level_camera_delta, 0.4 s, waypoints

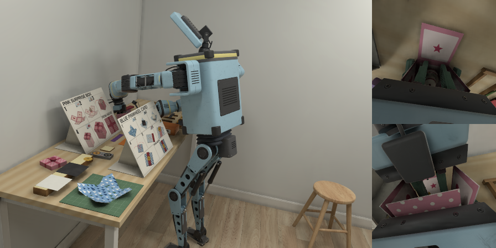R -377 702 2026, -89 44 12, 14 2 99, 89. L -372 710 2026, 21 98 -2, 13 -1 99, 30. Base. Camera 727, 3 32 95, 99 -11 0

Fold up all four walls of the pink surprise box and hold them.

R498506502500500495499 L501501500500500500501 B500500500
